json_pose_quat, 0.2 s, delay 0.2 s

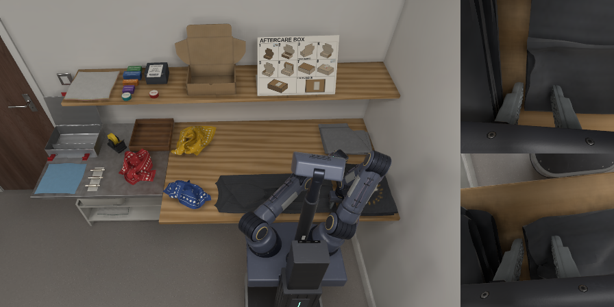R 306 -269 815, 0 7 -100, 1 100 7, 34. L 511 -271 816, 16 6 -99, 1 100 7, 34. Base. Camera -720 259 2449, 66 3 -75, 1 -100 -3
{"right": {"position": [0.306, -0.269, 0.815], "rotation": [0.001, 0.004, 0.999, 0.036], "gripper": 0.034}, "left": {"position": [0.511, -0.271, 0.816], "rotation": [0.078, 0.007, 0.996, 0.033], "gripper": 0.034}, "base": [0.000, 0.000, 0.000]}

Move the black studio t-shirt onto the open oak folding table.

{"right": {"position": [0.306, -0.269, 0.813], "rotation": [0.000, 0.004, 0.999, 0.036]}, "left": {"position": [0.511, -0.271, 0.812], "rotation": [0.078, 0.008, 0.996, 0.031]}}
